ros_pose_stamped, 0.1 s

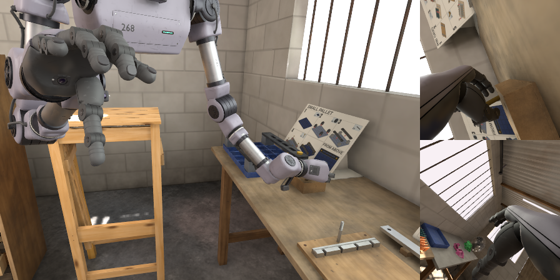R 484 -289 425, 83 -6 -56, 56 16 81, 96, tips 15 -12 123, 26 105 124, 5 106 125, -16 106 122, -40 102 103. L 397 542 66, -28 90 -34, -95 -30 0, 35, tips 15 -22 124, 23 -72 125, 5 -71 125, -11 -40 66, -27 -38 60. Base. Camera 722 -386 482, -68 67 -31, 69 72 3
right_pose: {position: {x: 0.4845, y: -0.2886, z: 0.4250}, orientation: {x: 0.582, y: 0.665, z: 0.285, w: 0.373}}
right_gripper: {position: 0.0960}
right_thumb: {thumb_x: 0.0150, thumb_y: -0.0120, thumb_z: 0.1231}
right_index: {index_x: 0.0259, index_y: 0.1055, index_z: 0.1244}
right_middle: {middle_x: 0.0050, middle_y: 0.1063, middle_z: 0.1253}
right_ring: {ring_x: -0.0161, ring_y: 0.1062, ring_z: 0.1217}
right_little: {little_x: -0.0397, little_y: 0.1021, little_z: 0.1032}
left_pose: {position: {x: 0.3969, y: 0.5422, z: 0.0663}, orientation: {x: -0.659, y: 0.485, z: 0.462, w: 0.342}}
left_gripper: {position: 0.0350}
left_thumb: {thumb_x: 0.0152, thumb_y: -0.0217, thumb_z: 0.1243}
left_index: {index_x: 0.0227, index_y: -0.0719, index_z: 0.1255}
left_middle: {middle_x: 0.0050, middle_y: -0.0715, middle_z: 0.1249}
left_ring: {ring_x: -0.0113, ring_y: -0.0401, ring_z: 0.0658}
left_little: {little_x: -0.0270, little_y: -0.0375, little_z: 0.0595}
base: {forward: 0.0000, left: 0.0000, turn_left: 0.000}

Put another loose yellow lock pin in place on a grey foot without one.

right_thumb: {thumb_x: 0.0150, thumb_y: -0.0119, thumb_z: 0.1231}
right_index: {index_x: 0.0259, index_y: 0.1054, index_z: 0.1244}
right_middle: {middle_x: 0.0050, middle_y: 0.1062, middle_z: 0.1253}
right_ring: {ring_x: -0.0161, ring_y: 0.1062, ring_z: 0.1218}
right_little: {little_x: -0.0397, little_y: 0.1020, little_z: 0.1032}
left_pose: {position: {x: 0.3969, y: 0.5423, z: 0.0665}, orientation: {x: -0.659, y: 0.485, z: 0.462, w: 0.342}}
left_gripper: {position: 0.0276}
left_thumb: {thumb_x: 0.0152, thumb_y: -0.0255, thumb_z: 0.1243}
left_index: {index_x: 0.0222, index_y: -0.0669, index_z: 0.1254}
left_middle: {middle_x: 0.0050, middle_y: -0.0677, middle_z: 0.1249}
left_ring: {ring_x: -0.0115, ring_y: -0.0402, ring_z: 0.0650}
left_little: {little_x: -0.0273, little_y: -0.0376, little_z: 0.0591}
base: {forward: 0.0000, left: 0.0001, turn_left: 0.000}
